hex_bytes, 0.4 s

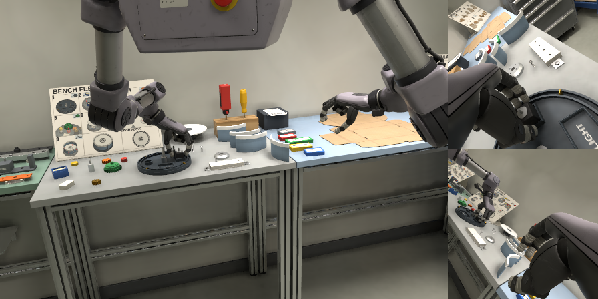R 307 325 1090, -42 83 38, -61 -56 56, 40, tips 15 19 124, 23 74 126, 5 75 125, -11 40 66, -27 38 60. L -193 462 1284, 2 100 -1, -97 2 -22, 36, tips 15 -21 125, 23 -73 126, 5 -73 126, -12 -41 60, -27 -38 54. Base. Camera 503, -2 34 94, 100 6 0

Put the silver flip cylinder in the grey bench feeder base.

80080080080080080093D8008008008008008008008008008008008008008008008028006558008008009CF80080080080080080080080080080280C82F802801819800800800
